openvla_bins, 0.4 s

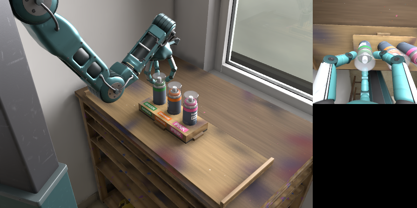R 11 -103 1168, 2 81 59, 22 57 -79, 46, tips 0 -32 152, 27 16 152, -27 16 152. Base. Camera 769, -2 -81 -59

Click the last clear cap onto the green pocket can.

128 131 130 128 128 128 80 128 113 133 146 138 136 110 138 135 128 128 128
